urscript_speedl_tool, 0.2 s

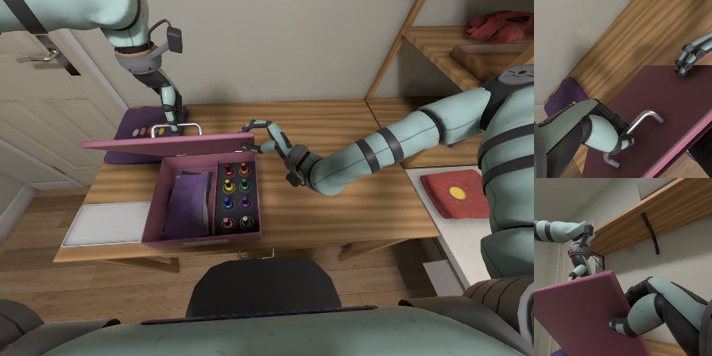R -51 312 300, -94 31 14, -7 -57 82, 14, tips 12 26 105, 18 53 105, 3 53 105. L -194 271 292, 6 77 -64, 7 -64 -76, 0, tips 13 -35 103, 18 -43 106, 3 -42 104. Base. Head -3 52. Camera 590, 1 85 52, 100 -1 0

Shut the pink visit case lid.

speedl(in_tool([-0.012, 0.001, -0.052, 0.00, 0.00, 0.00]), a=5) # right
rq_move(201) # right
set_thumb([0.002, -0.011, -0.003]) # right
set_index([0.000, 0.011, 0.000]) # right
set_middle([0.000, 0.008, 0.002]) # right
speedl(in_tool([0.000, 0.000, 0.000, 0.00, 0.00, 0.00]), a=5) # left
rq_move(255) # left
set_thumb([0.000, 0.000, 0.000]) # left
set_index([0.000, 0.000, 0.000]) # left
set_middle([0.000, 0.000, 0.000]) # left
set_base([0.000, 0.000, 0.00])
set_head([0.00, 0.00])
